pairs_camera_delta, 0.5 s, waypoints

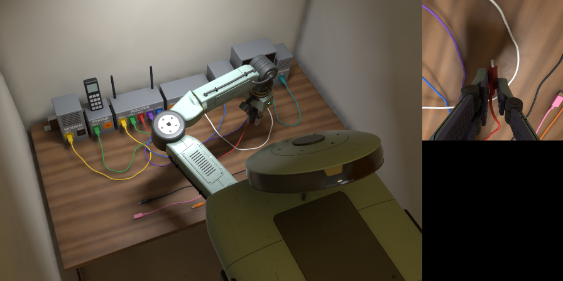R 154 -74 1605, -2 59 81, 70 59 -41, 10. Base. Camera 2123, 6 -61 -79

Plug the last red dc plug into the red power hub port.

position x=-99 y=-29 z=+16 rotation rx=+1.7 ry=-19.8 rz=-25.6 grip=-10 | base forward=+0 left=+0 turn_left=+0.0
